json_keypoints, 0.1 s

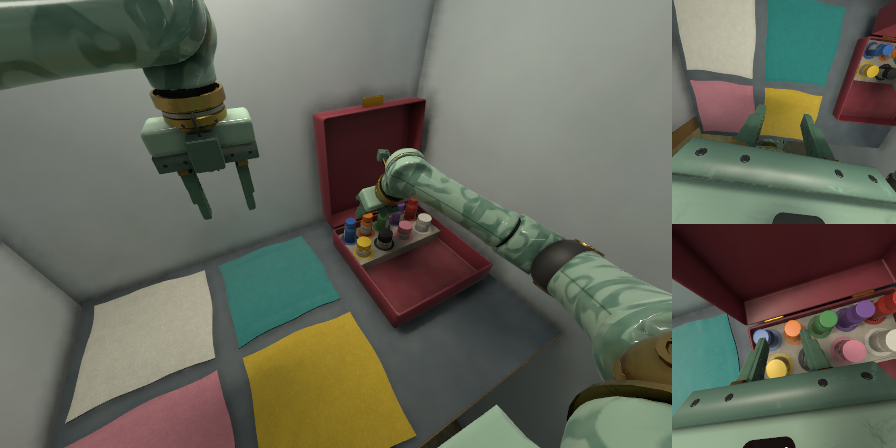R 590 -342 143, 56 -1 -83, -2 -100 0, 45. L 481 -24 343, 1 0 -100, -8 -100 0, 50. Camera 149 -36 565, 68 -32 -66, -43 -90 0
{"right": {"points": [522.9, -340.4, 243.1, 590.3, -309.3, 143.4, 589.2, -374.1, 143.6]}, "left": {"points": [480.2, -23.5, 462.5, 478.3, -58.8, 342.7, 483.7, 10.7, 342.4]}}

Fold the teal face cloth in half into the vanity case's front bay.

{"right": {"points": [522.3, -333.1, 249.7, 579.9, -295.7, 146.1, 586.8, -360.2, 146.9]}, "left": {"points": [490.4, -19.3, 447.3, 487.1, -54.3, 327.4, 499.7, 14.3, 327.3]}}
